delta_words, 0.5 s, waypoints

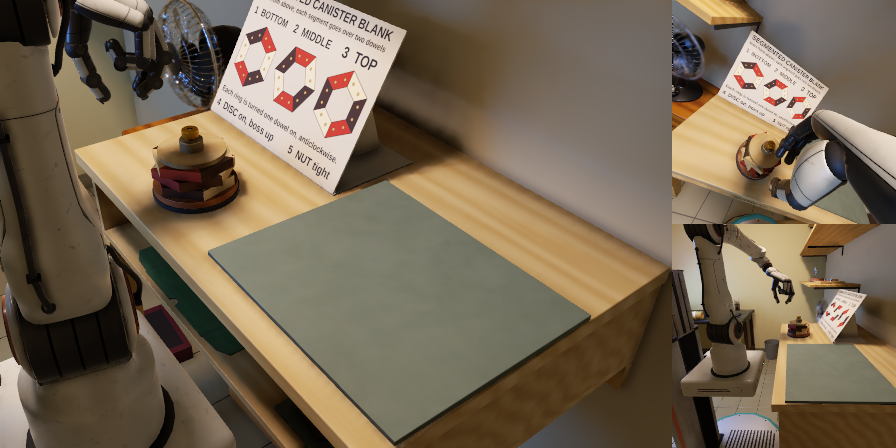R -316 440 981, 0 100 -1, 88 0 48, 35, tips 21 39 176, 33 95 178, 9 94 178, -14 57 94, -30 55 85. Base. Camera 661, 1 57 82, 100 -2 0

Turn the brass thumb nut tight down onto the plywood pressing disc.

done
